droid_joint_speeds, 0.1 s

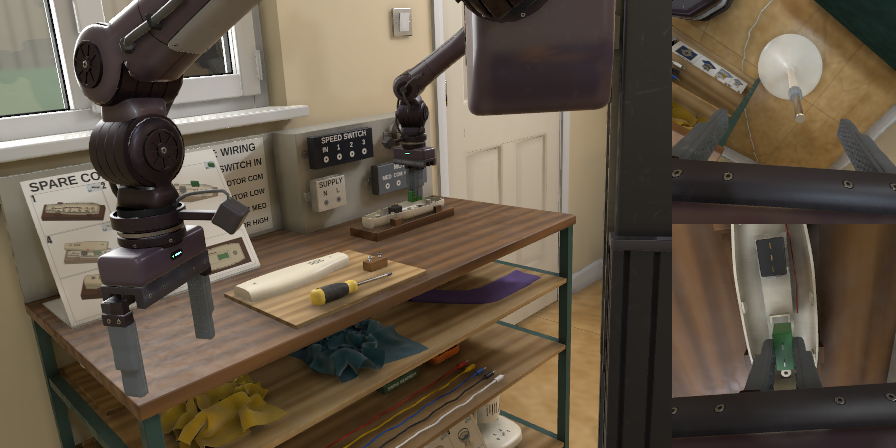R joints 87 81 -121 69 -56 11 24, 373 -615 833, 2 -1 -100, 86 -52 2, 17. L joints -34 102 9 101 -63 5 107, 382 481 913, 0 0 -100, 0 100 0, 110. Torso joints 778. Base. Camera 17 939 1182, 34 -90 -26, -94 -33 -8

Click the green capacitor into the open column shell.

[0.00, 0.00, 0.00, 0.00, 0.00, 0.00, 0.00, 1.00, 0.00, 0.00, 0.00, 0.00, 0.00, 0.00, 0.00, 0.00, 0.000, 0.000, 0.000, 0.00]
